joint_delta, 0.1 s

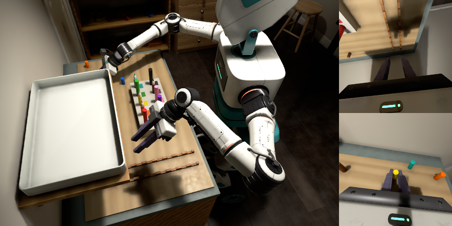R joints 90 29 -100 67 -117 37 42, 771 -171 38, 75 17 -64, 22 -98 0, 18. L joints 135 70 -111 127 -105 82 -111, 496 329 202, 66 15 -73, -22 98 0, 39. Torso joints 234. Base. Camera 403 792 929, -3 -64 -77, -100 4 0

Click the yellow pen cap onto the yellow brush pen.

R506502503503506507495482
